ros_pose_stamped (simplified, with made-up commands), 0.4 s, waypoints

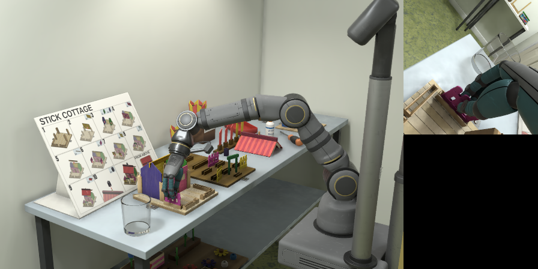R 446 337 41, 1 0 -100, -8 100 0, 1, tips 13 34 105, 18 48 105, 4 47 105. Base. Camera -380 1413 653, 53 -79 -30, -83 -56 0
pose: {position: {x: 0.4460, y: 0.3371, z: 0.0410}, orientation: {x: -0.039, y: 0.999, z: 0.001, w: 0.005}}
gripper: {position: 0.0011}
thumb: {thumb_x: 0.0126, thumb_y: 0.0337, thumb_z: 0.1050}
index: {index_x: 0.0178, index_y: 0.0479, index_z: 0.1050}
middle: {middle_x: 0.0036, middle_y: 0.0469, middle_z: 0.1054}
base: {forward: 0.0000, left: 0.0000, turn_left: 0.000}

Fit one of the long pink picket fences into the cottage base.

pose: {position: {x: 0.4463, y: 0.3368, z: 0.0383}, orientation: {x: -0.039, y: 0.999, z: 0.001, w: 0.005}}
gripper: {position: 0.0001}
thumb: {thumb_x: 0.0122, thumb_y: 0.0332, thumb_z: 0.1050}
index: {index_x: 0.0178, index_y: 0.0485, index_z: 0.1056}
